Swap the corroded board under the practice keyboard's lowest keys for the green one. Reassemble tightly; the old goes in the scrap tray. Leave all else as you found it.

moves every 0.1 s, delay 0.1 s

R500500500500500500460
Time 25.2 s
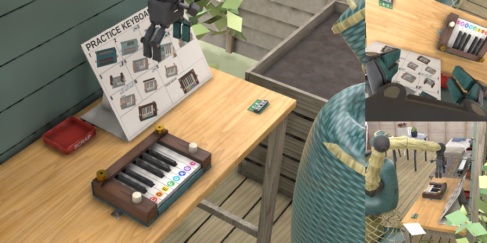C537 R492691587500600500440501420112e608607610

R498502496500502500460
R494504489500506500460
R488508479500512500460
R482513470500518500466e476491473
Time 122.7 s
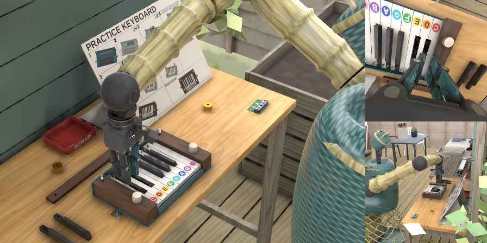C537 R469738521500600501439500420016e545651611

R504507504501499499500
R501502501
hold
hold
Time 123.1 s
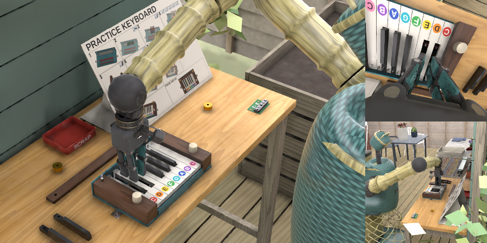C537 R471740523500600501440501420016e546652612

R500502500
R500504499
R500508499
R500511500
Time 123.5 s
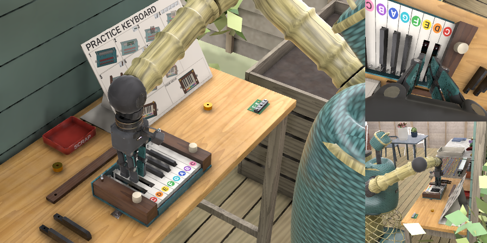C537 R471741523501600501440501420016e545652612

R500513500e496508502
R500513500
R500509500
R500504500500501500500
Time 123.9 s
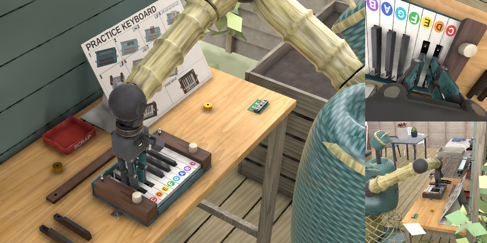C537 R471747523501600501440502420016e544654612

hold
hold
hold
R500500499500500500484
hold
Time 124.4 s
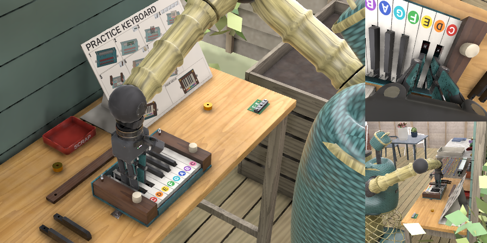C537 R471747523501600501439502420016e543655612

R500500500
hold
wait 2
R500498500
R500496500
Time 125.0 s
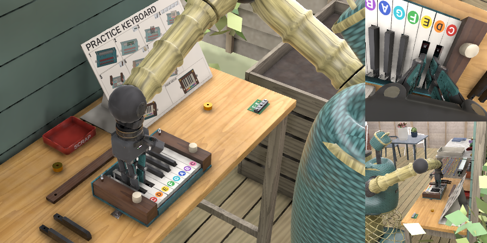C537 R471747523501600501440502420012e543655612

R500493500
R501490500
R501488500
R500488500e503498501
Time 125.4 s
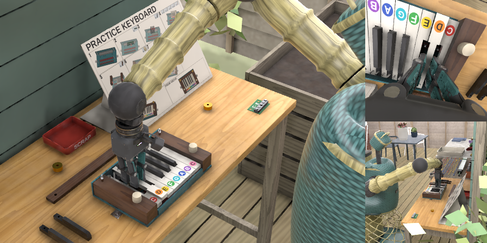C537 R471744523501600501440501420012e545652612

R500489500
R500490500
hold
hold
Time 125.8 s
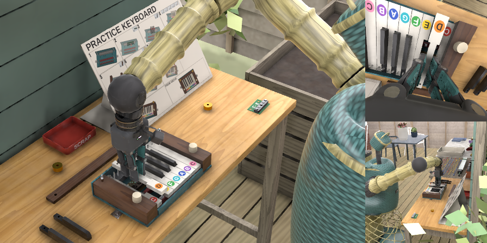C537 R471740523501600501439502421012e546652612

R500500500
hold
hold
hold
R496492497
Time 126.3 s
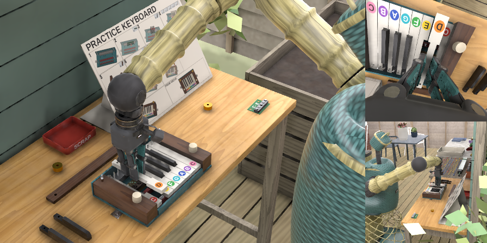C537 R471739523501600501439502421012e546651612

R490485493
R478482483e486499482
R466485474e476504471
R456496468500499500500e469509462
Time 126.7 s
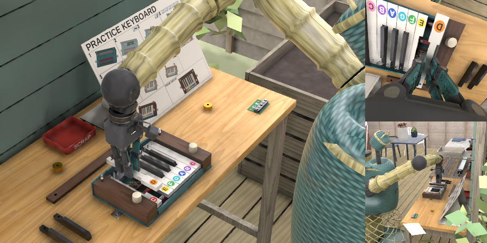C537 R467734519501600501439501420012e543650608

R454508465e466515458
R459524469e468521463
R468536477e473524472
R481538487e481522484
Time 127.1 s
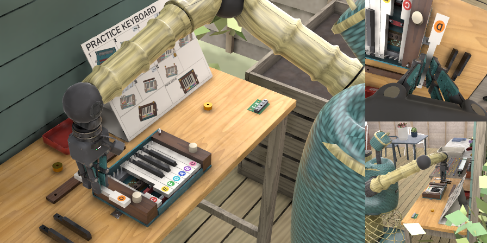C537 R448737505502600501440502420012e529657591

R491534494e489517494
R498525498e494512499
R500517500
R500508500
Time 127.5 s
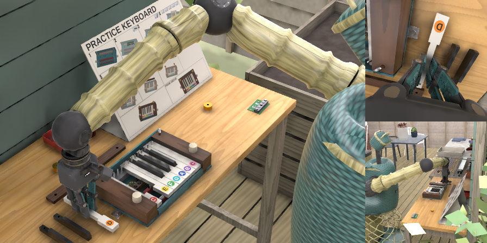C537 R443752501501600501440502420012e523665586

hold
hold
hold
R500500500500500500510
R500500500500500500509
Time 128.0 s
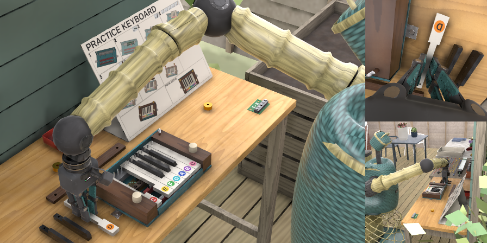C537 R443753501501600501440501420012e523665586

hold
hold
hold
hold
R501492500500499500500
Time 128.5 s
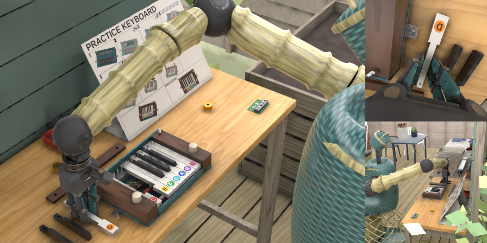C537 R443753501501600501440501420021e523665586

R501485500500495500534
R503479501501479499500e502499503
R506479501502461497500e500505505
R509480502502452497500e500505506
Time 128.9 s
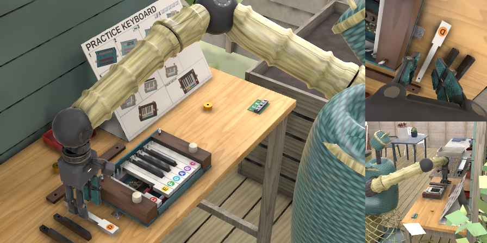C537 R444747502502600502458503409052e524664587

R512481503501450496500e501505508
R514482503501451495500e502505509
R514484504501452495500e502504508
R516485503500452495500e502504508
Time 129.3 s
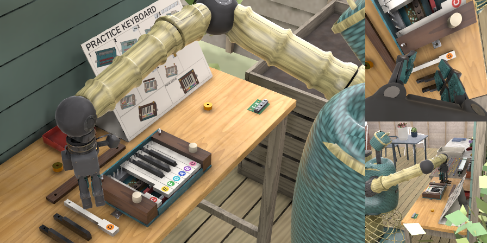C537 R449739503505600506531504405055e524666590

R518485503500451494500e502506509
R518486504500451494500e502506509
R518488504499451493500e502507509
R519488504499451492500e501507508
